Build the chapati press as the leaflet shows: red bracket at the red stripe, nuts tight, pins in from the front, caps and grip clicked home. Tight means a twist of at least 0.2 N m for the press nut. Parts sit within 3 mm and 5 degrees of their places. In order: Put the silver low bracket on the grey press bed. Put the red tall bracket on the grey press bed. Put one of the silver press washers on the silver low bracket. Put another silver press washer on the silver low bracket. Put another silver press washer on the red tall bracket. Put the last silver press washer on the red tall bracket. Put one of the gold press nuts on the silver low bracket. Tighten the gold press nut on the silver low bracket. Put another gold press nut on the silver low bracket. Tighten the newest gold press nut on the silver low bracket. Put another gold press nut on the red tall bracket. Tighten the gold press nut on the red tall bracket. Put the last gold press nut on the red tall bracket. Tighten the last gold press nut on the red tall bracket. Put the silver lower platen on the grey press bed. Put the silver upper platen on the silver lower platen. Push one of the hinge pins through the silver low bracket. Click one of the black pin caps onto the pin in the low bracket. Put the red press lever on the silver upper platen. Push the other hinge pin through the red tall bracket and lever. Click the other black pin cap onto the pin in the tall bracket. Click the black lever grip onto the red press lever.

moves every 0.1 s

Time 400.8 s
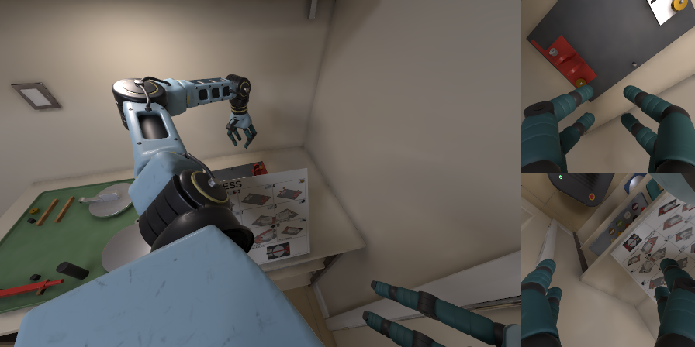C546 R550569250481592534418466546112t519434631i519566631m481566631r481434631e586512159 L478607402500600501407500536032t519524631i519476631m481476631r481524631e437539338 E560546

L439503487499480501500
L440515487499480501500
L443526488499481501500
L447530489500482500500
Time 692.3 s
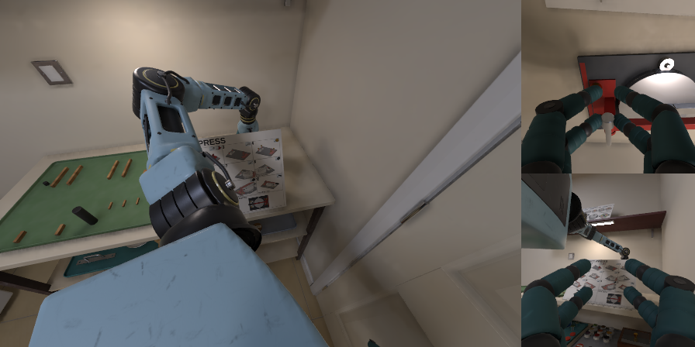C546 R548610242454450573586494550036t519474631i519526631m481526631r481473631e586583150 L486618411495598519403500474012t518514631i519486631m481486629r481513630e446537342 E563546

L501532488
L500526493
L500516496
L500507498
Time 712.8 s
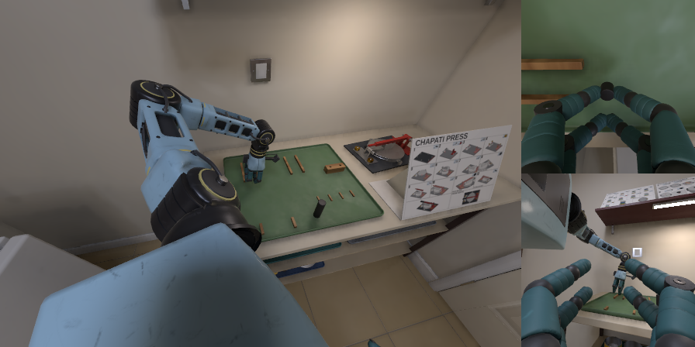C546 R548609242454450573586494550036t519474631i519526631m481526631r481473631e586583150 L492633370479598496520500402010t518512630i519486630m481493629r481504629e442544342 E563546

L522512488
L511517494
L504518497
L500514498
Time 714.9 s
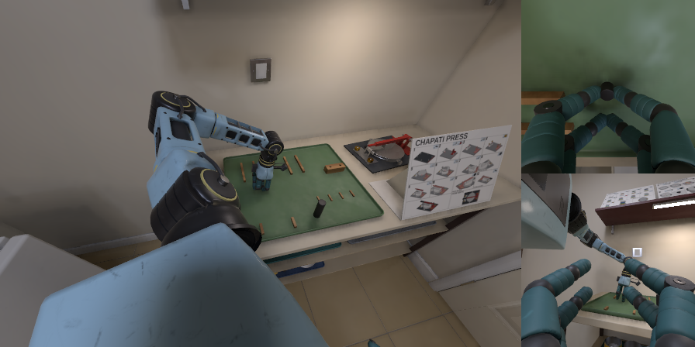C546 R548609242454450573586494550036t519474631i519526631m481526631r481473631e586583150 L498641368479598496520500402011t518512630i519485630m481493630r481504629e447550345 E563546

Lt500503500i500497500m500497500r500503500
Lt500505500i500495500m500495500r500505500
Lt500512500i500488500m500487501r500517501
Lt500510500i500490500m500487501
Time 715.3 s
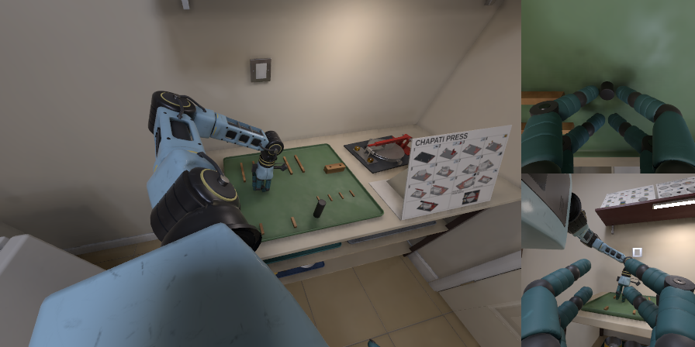C546 R548609242454450573586494550036t519474631i519526631m481526631r481473631e586583150 L498641368479598496520500402022t518518631i519480631m481487630r481510630e447550345 E563546

Lt500506500i500496500m500489501r500514501
hold
hold
hold
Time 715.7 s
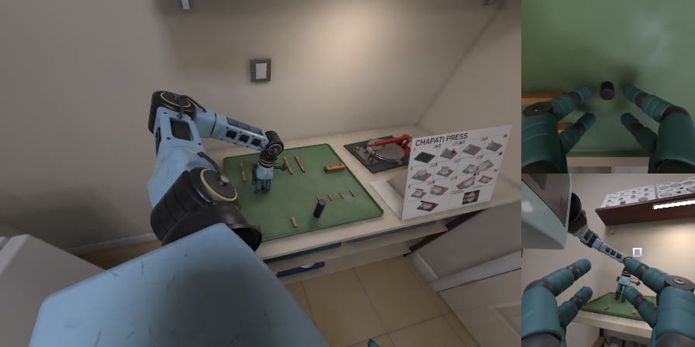C546 R548609242454450573586494550036t519474631i519526631m481526631r481473631e586583150 L498641368479598496520500402033t518524631i519476631m481476631r481524631e447550345 E563546

hold
L499481499
L499463499500499499500
L501451498501495497500
L502452497502489495500
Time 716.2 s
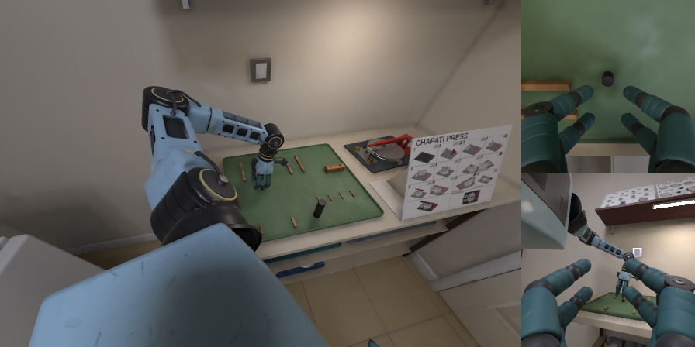C546 R548609242454449573586494550036t519474631i519526631m481526631r481473631e586583150 L498632368481598496521500402033t518524631i519476631m481476631r481524631e444546343 E563546

L506463497504480491500
L508476499506472487500e482486486
L508486502508466484500
L505491506510463483500
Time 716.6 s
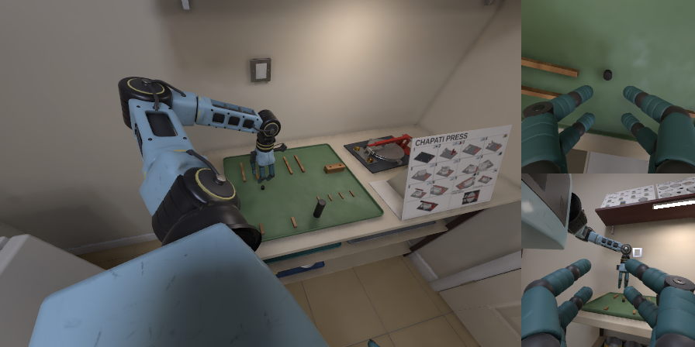C546 R548609242454449573586494550036t519474631i519526631m481526631r481473631e586583150 L501622368494600499547502412033t518524631i519476631m481476631r481524631e439540339 E563546

L501493511512462483500
L496494516514461485500
L489494521516461486500
L483494525517462488500e486488483
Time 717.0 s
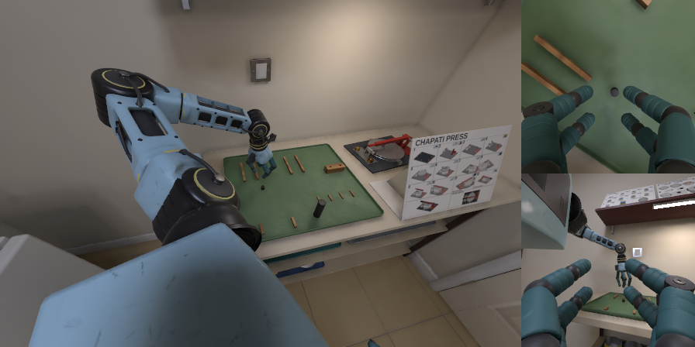C546 R548609242454449573586494550036t519474631i519526631m481526631r481473631e586583150 L501620373509598516581502442033t518524631i519476631m481476631r481524631e433535333 E563546

L475494526518462490500e487489483
L467494527519462492500e488491484
L458495525520462495500e490492485
L451495523521462498500
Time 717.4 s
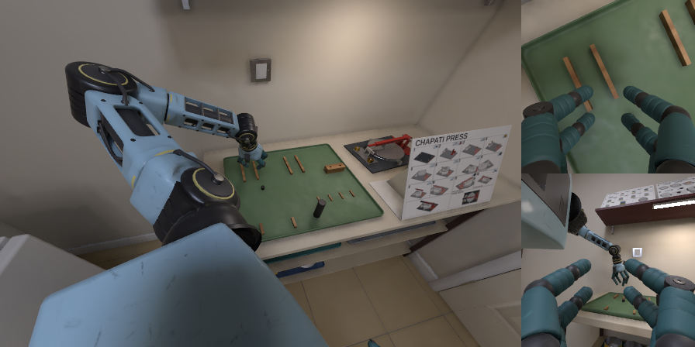C546 R548610242454450573586494550036t519474631i519526631m481526631r481473631e586583150 L491619383506592539598501482032t518524631i519476631m481476631r481524631e429531328 E563546

L444496519521462500500
L439496515521462502500
L434497509520462504500
L432497503519463507500
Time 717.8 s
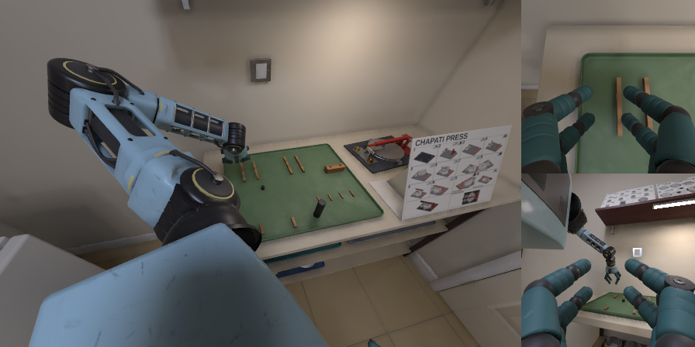C546 R548609242454450573586494550036t519474631i519526631m481526631r481473631e586583150 L471617389484580558597500526032t518524631i519476631m481476631r481524631e427530324 E563546

L430498495518464509500e496503497
L430499488517465511500
L431500482515466512500
L433500476514467513500
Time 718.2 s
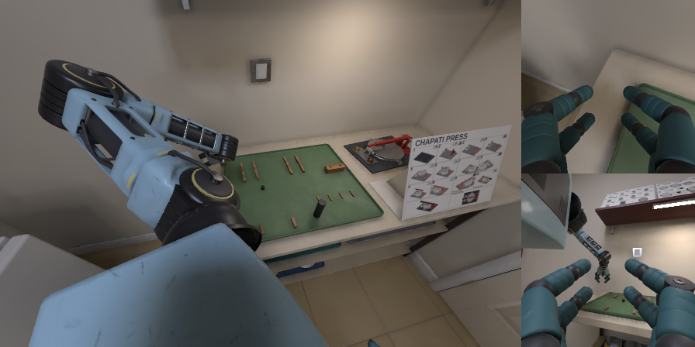C546 R548610242454450573586494550036t519474631i519526631m481526631r481473631e586583150 L448617387453566559579500562032t518524631i519476631m481476631r481524631e426530322 E563546

L436501470512467514500
L439502464510467514500e503508508
L442503459509467515500e503510509
L445503455507468516500e504512510
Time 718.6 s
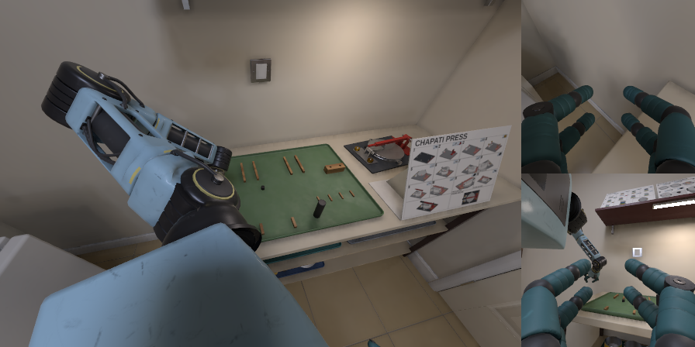C546 R548610242454450573586494550036t519474631i519526631m481526631r481473631e586583150 L426618376425550544551500586032t518524631i519476631m481476631r481524631e426532324 E563546

L450504450506468517500e505514512
L454505445504468517500
L459506442503468518500e512514519
L463505443502469517500
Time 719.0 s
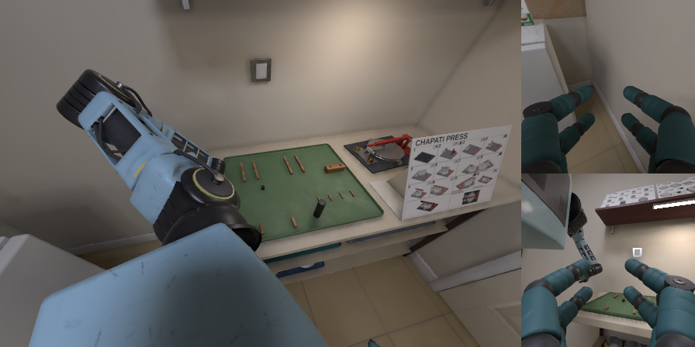C546 R548609242454450573586494550036t519474631i519526631m481526631r481473631e586583150 L410619358407533517518500598032t518524631i519476631m481476631r481524631e428535328 E563546

L474503459501477513500
L486501477
hold
hold
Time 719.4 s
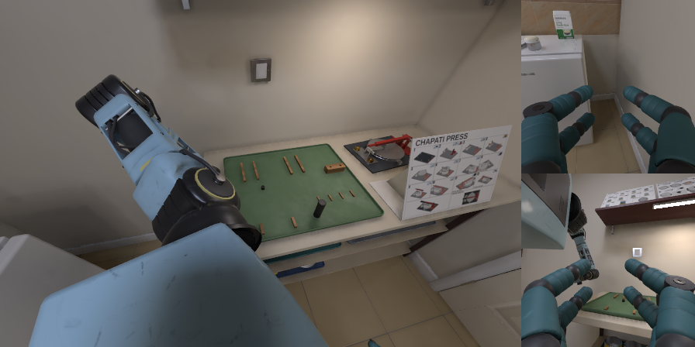C546 R548609242454450573586494550036t519474631i519526631m481526631r481473631e586583150 L403620348402522498498500600032t518524631i519476631m481476631r481524631e431538331 E563546

hold
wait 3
L500500499
L500501499
hold
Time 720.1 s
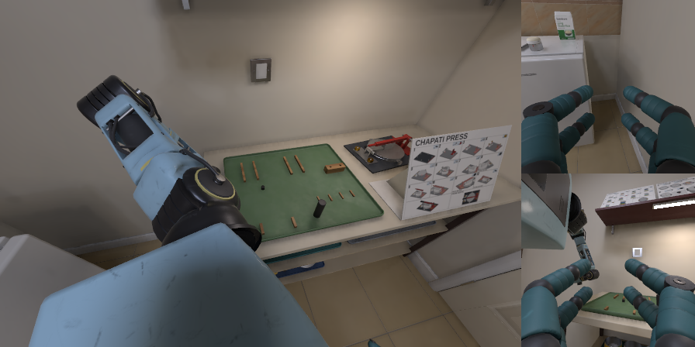C546 R548609242454450573586494550036t519474631i519526631m481526631r481473631e586583150 L404620348402522498498500600032t518524631i519476631m481476631r481524631e431538332 E563546

hold
hold
hold
B505499500
B513497500
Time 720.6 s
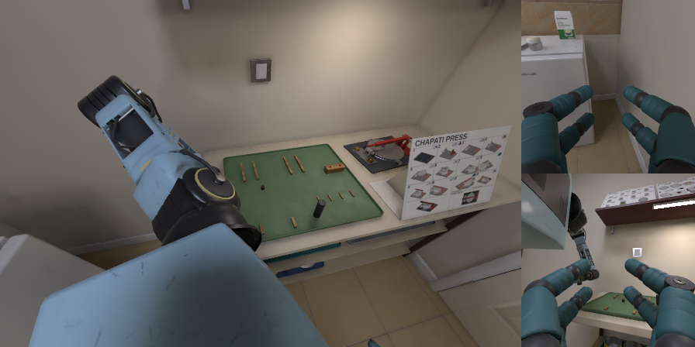C546 R549609242454450573586494550036t519474631i519526631m481526631r481473631e587583150 L404620348402522498498500600032t518524631i519476631m481476631r481524631e431539332 E563546

B522494500
B531491500
B540489501
B548487501
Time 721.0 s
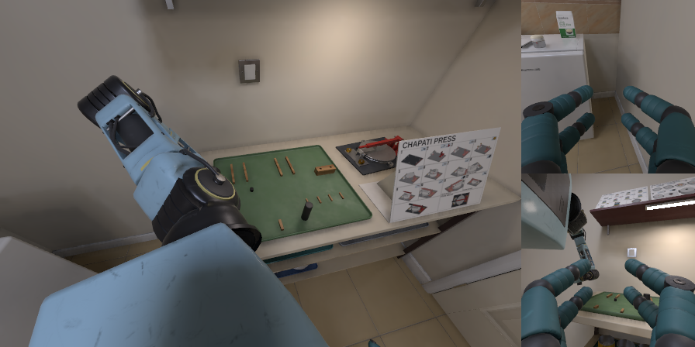C546 R549609242454450573587494550036t519474631i519526631m481526631r481473631e585583149 L404620348402522498498500600032t518524631i519476631m481476631r481524631e429538332 E563546

B554485501
B559484500
B563483501
L501499499 B566482501
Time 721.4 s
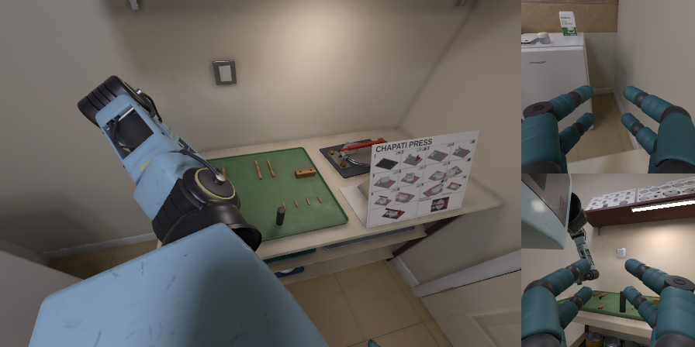C546 R548609242454450573586494550036t519474631i519526631m481526631r481473631e583583149 L404620348402522498498500600032t518524631i519476631m481476631r481524631e428538331 E563546

B568482501
B568482500
B566482501
B563483501
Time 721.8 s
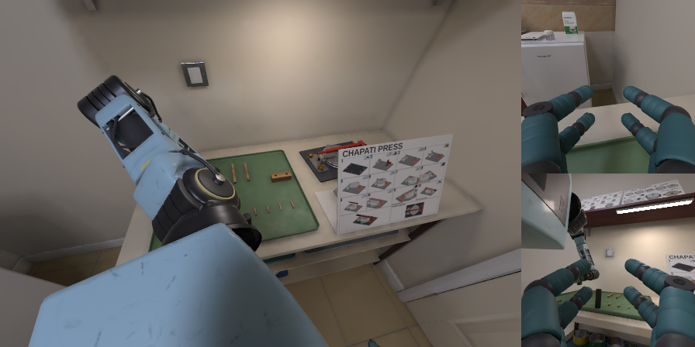C546 R548609242454450573586495550036t519474631i519526631m481526631r481473631e583583149 L403620348402522498498500600032t518524631i519476631m481476631r481524631e427538331 E563546

B559484501
B554485500
B548487500
B541489500
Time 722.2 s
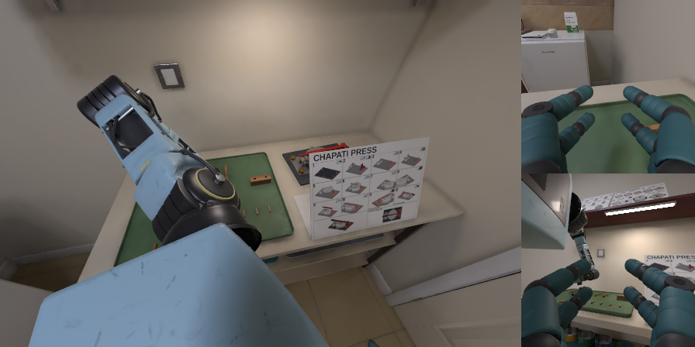C546 R548609242454449573586495550036t519474631i519526631m481526631r481473631e583583149 L403620348402522498498500600032t518524631i519476631m481476631r481524631e428538331 E563546

B532492501
B523494501
B513496500
hold
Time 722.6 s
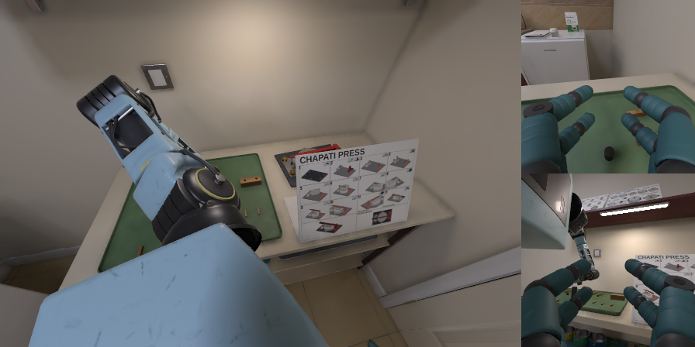C546 R548609242454450573586495550036t519474631i519526631m481526631r481473631e585583149 L403620347402522498498500600032t518524631i519476631m481476631r481524631e429538331 E563546

hold
hold
hold
hold
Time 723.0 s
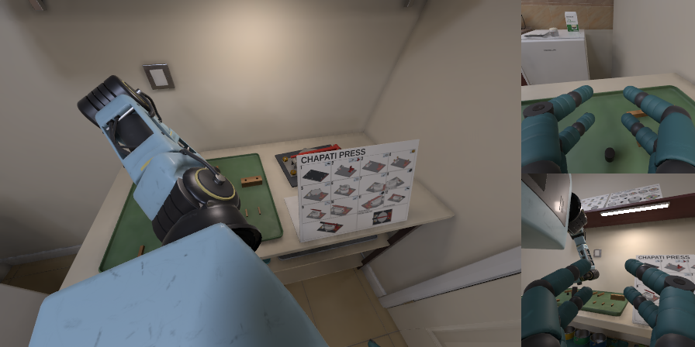C546 R548609242454450573586494550036t519474631i519526631m481526631r481473631e587583150 L404620348402522498498500600032t518524631i519476631m481476631r481524631e431538332 E563546

hold
hold
hold
L502516500
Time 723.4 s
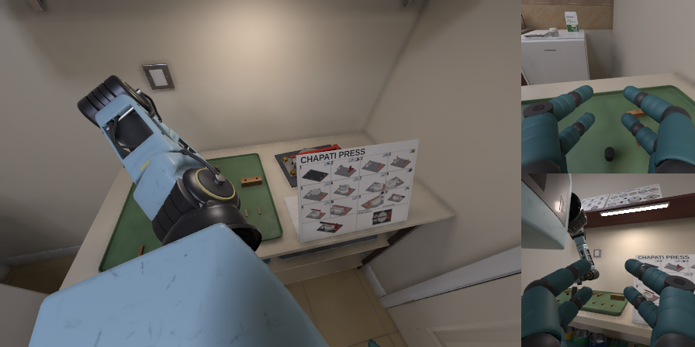C546 R548609242454450573586494550036t519474631i519526631m481526631r481473631e586583150 L404620348402522498498500600032t518524631i519476631m481476631r481524631e431538332 E563546

L504532501500500499500
L505544502
L503543502
L501535500
